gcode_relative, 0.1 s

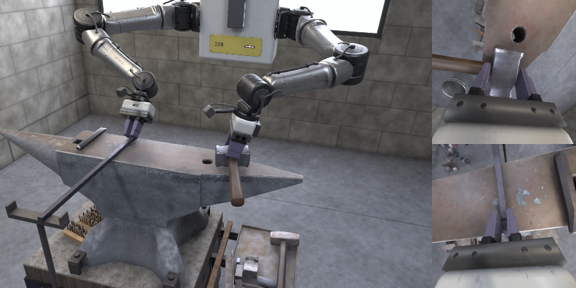R 548 -232 445, 71 -1 -71, -1 -100 0, 14. L 602 108 474, 6 -25 -97, -97 -26 0, 49. Base. Camera 1429 252 914, -87 -20 -45, -25 97 4

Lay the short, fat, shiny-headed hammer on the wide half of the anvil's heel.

T1 G91 G1 X0.0 Y0.0 Z0.0 A0.0 B0.0 C0.0 S0.3
T2 G91 G1 X0.0 Y-0.5 Z-4.0 A-0.2 B0.0 C-0.1 S67.7
